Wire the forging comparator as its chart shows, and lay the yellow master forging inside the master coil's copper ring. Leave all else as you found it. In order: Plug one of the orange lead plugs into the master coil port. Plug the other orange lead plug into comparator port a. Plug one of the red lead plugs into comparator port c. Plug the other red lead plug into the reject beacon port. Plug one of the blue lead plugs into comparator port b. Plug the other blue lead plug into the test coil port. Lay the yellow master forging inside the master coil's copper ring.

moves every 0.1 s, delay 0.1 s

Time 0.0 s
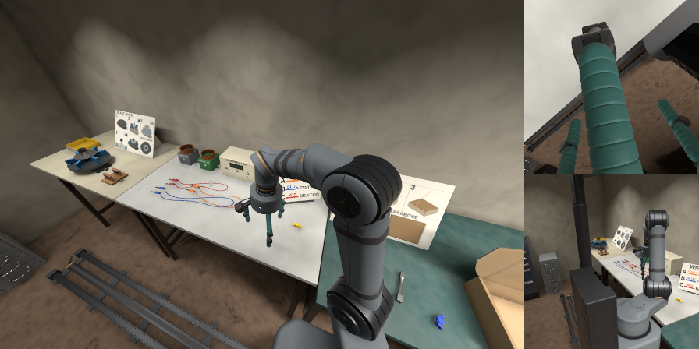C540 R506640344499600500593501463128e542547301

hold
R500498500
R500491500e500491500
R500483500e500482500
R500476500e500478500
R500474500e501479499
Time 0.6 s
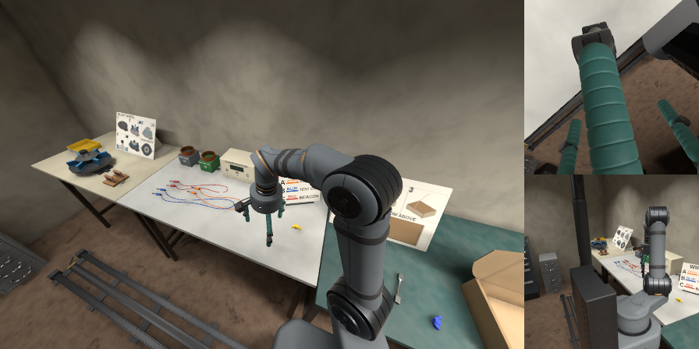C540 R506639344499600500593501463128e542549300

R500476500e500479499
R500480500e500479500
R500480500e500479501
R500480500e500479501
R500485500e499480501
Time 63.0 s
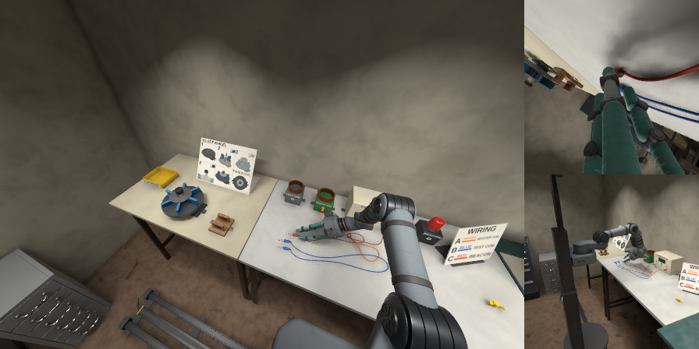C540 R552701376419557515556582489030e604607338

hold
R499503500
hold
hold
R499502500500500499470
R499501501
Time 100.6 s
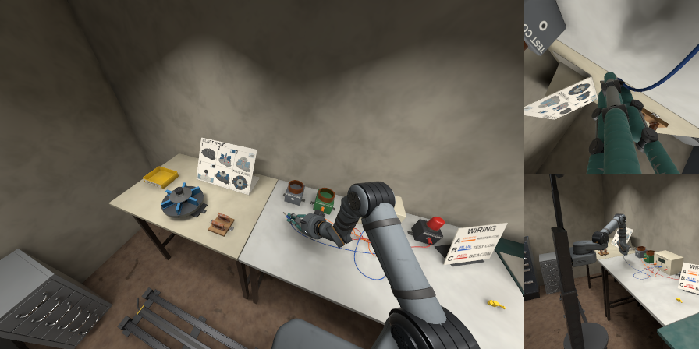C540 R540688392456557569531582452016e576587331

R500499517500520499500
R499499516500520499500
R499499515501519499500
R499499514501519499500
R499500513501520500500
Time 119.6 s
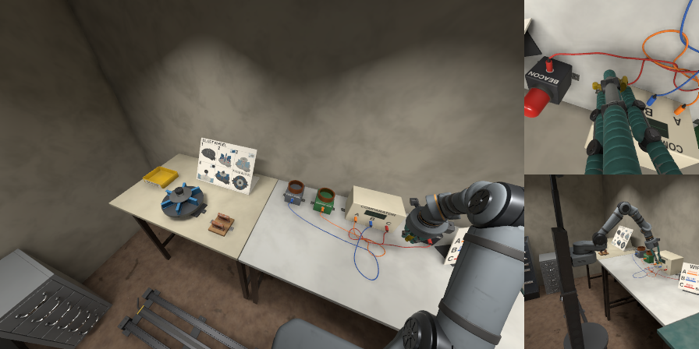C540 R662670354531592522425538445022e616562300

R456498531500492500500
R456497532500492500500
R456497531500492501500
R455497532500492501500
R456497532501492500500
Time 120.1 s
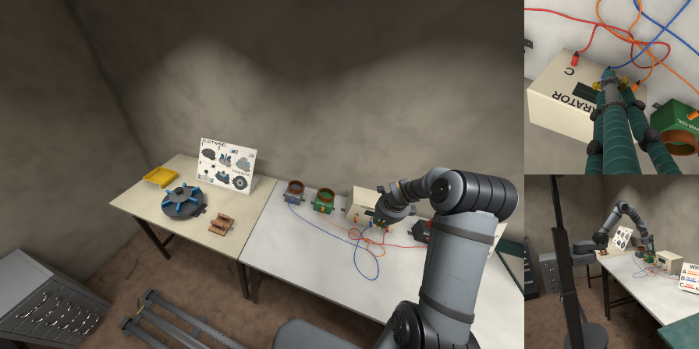C540 R635668372526593526435537434022e603561309

R456497531500492500500
R456497531500492500500
R455497532500493500500
R455497532501492500500
R456497532501492500500
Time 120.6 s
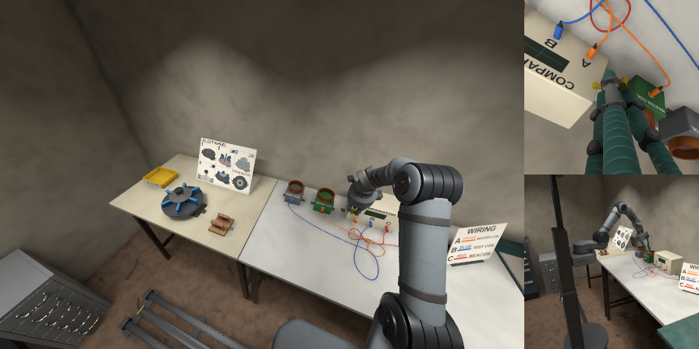C540 R611666389522593530445537426022e590563319

R457497532501492500500
R460498534501492500500
R466500537500492500500
R480505541500492500500
R494509543501492500500
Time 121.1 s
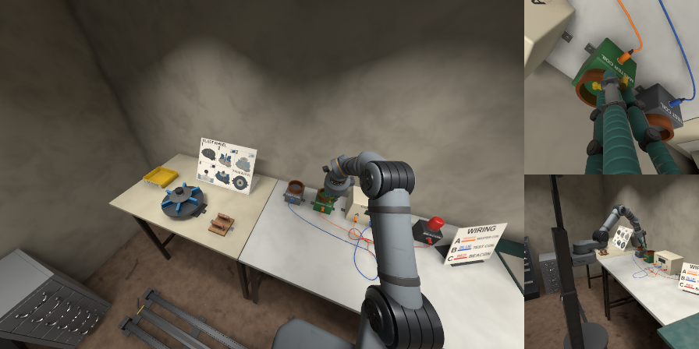C540 R590666408518593532456537418022e578569330

R508511542502492500500
R514511538502493500500
R511507523502496500500
R505502508501498500500
hold
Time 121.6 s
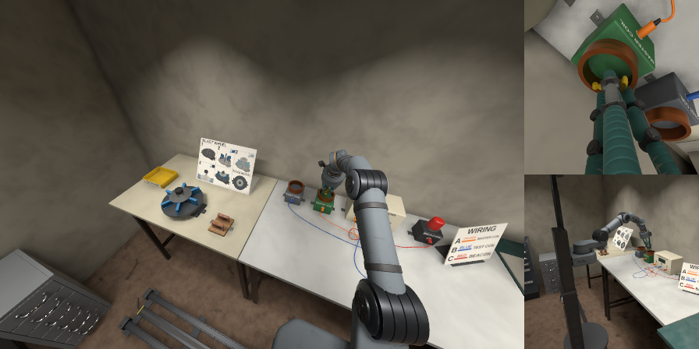C540 R592671424514593535466537414022e578585342

R501499499
R501502501
R503510506
R505517510
R504520509
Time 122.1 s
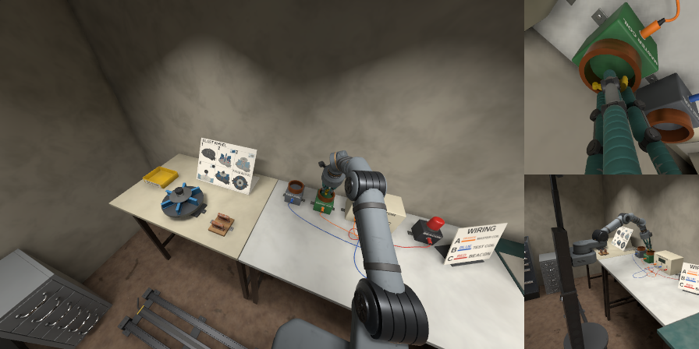C540 R593673426513593535466537414022e578587344

R502518505
R501515502
R501513500
R500508500
R500503500
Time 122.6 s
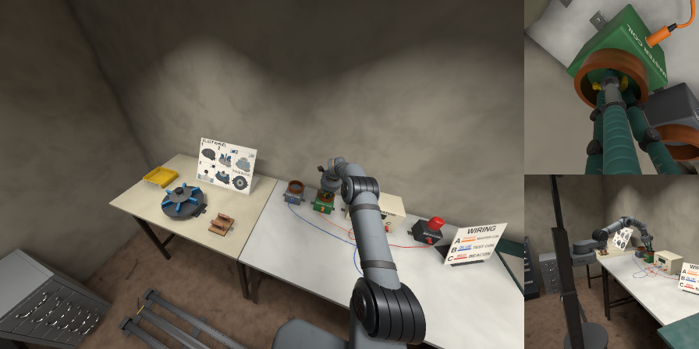C540 R594682428514593535466537414022e579595347

hold
hold
R500500500500500500510
R500500500500500500507
hold
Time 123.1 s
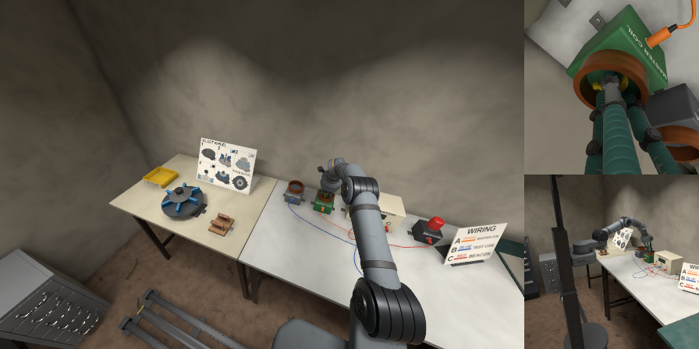C540 R594682428514593535466538414027e579595347

hold
R500499500
R499491497
R498481495
R497476494
R497478493
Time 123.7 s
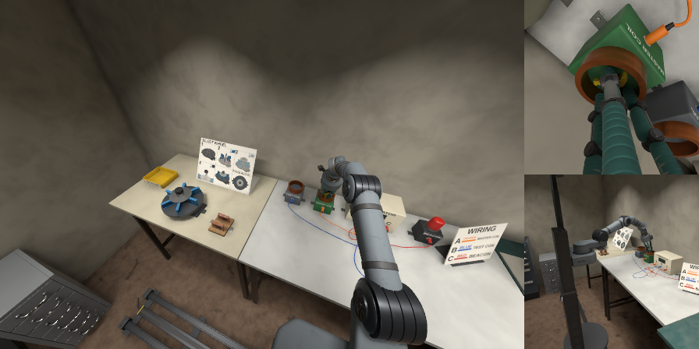C540 R594680427514593535466538414029e579592345

R498487496
hold
hold
hold
hold
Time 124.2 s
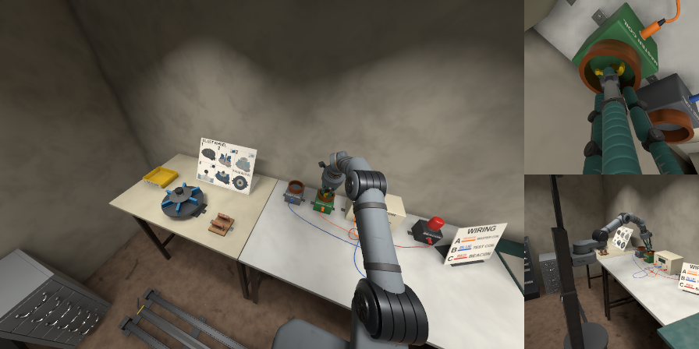C540 R593672425514593535466538414029e578587343

R494488485500500500540
R488477471500500500540
R486470464500500500540e498459469
R486472463499500500540e498465469
R486474464499500500533e496467468
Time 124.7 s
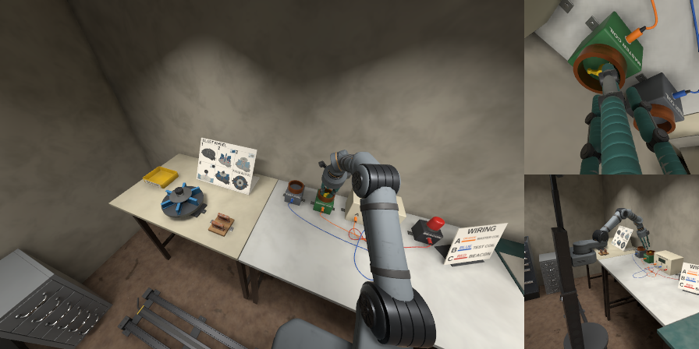C540 R589665416514592536466538414043e578574335

R486476468
R490484479
hold
hold
R501502501
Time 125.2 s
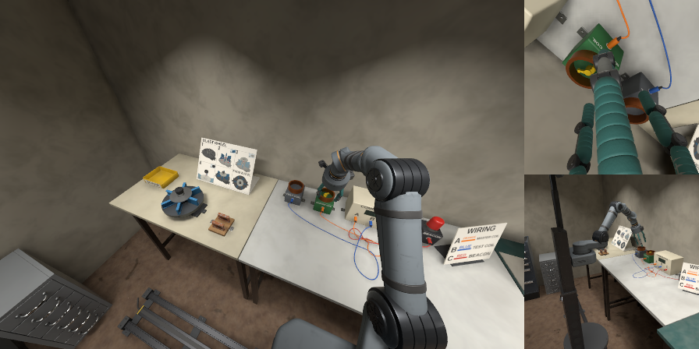C540 R584654403514592536466538414076e576562323

hold
hold
hold
R500500501
hold
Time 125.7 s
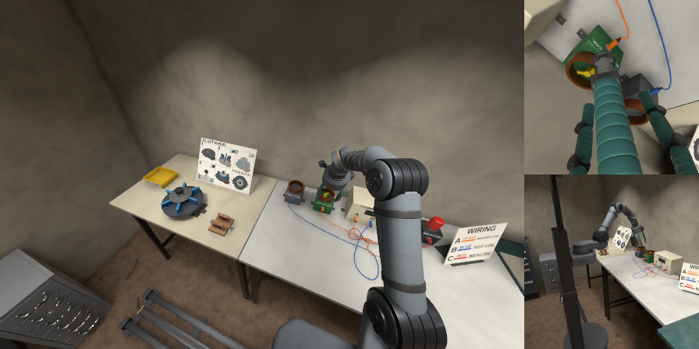C540 R584655403514593535466538414076e576562323

hold
hold
hold
hold
hold
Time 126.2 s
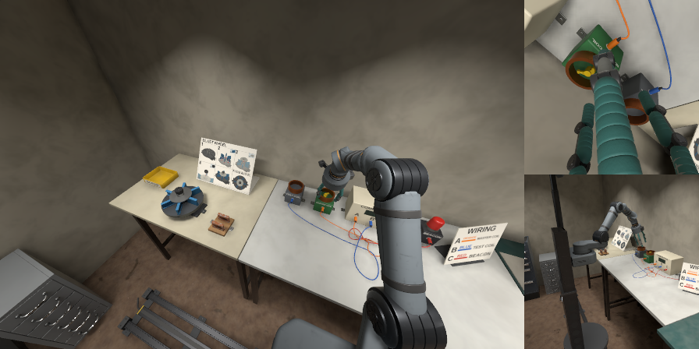C540 R584655403514593535466538414076e576562323

hold
hold
hold
hold
hold
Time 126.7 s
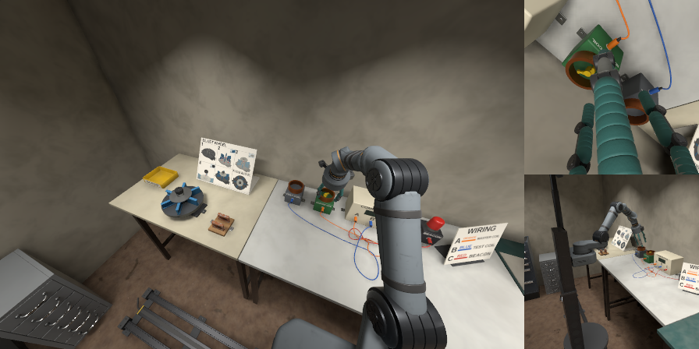C540 R584655403514593535466538414076e576562323

done
